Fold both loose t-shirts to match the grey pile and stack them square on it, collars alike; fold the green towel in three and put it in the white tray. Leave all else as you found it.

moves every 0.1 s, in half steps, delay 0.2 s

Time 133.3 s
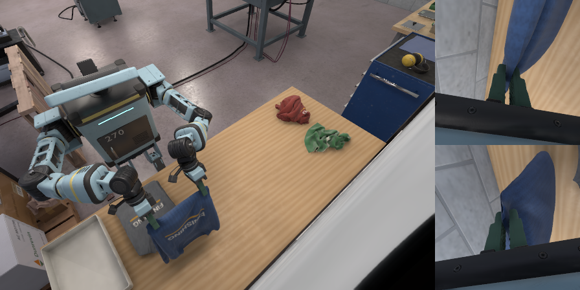C553 R440704312533585458449553567007e346668341 L482704344532585458449553568008e476695435

B495470503
B495473503
B496475503
B496478502
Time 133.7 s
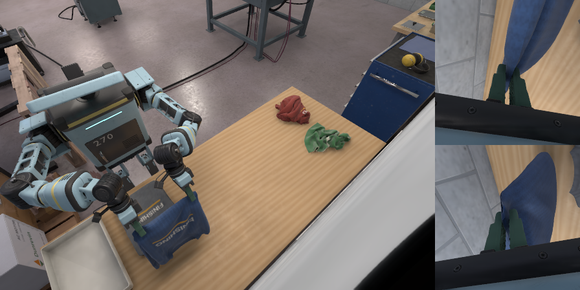C553 R429704306533585458448553567007e335668334 L470705338533585458449553567008e464695429

B496480502
B497482502
B498484502
B498487501
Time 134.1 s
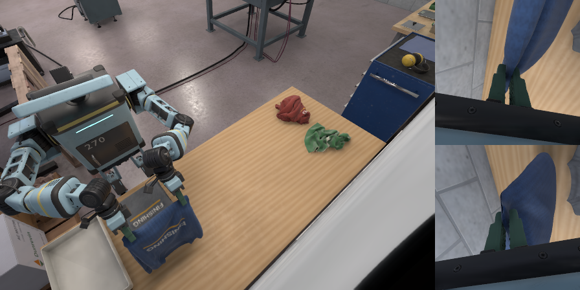C553 R421705302533585459448553566007e327668329 L463705335533585458448553567008e455695425

B498490501
B499493501
B499495500
hold
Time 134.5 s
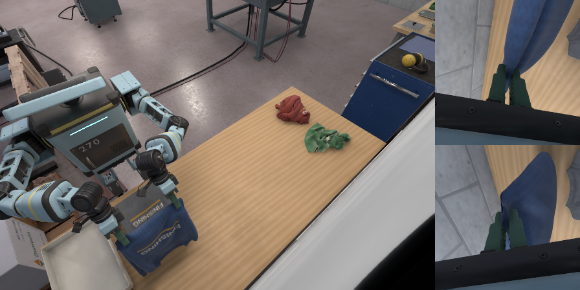C553 R416705300534585459447553566007e322669326 L458705332533585458448553567008e450695423

hold
hold
hold
hold
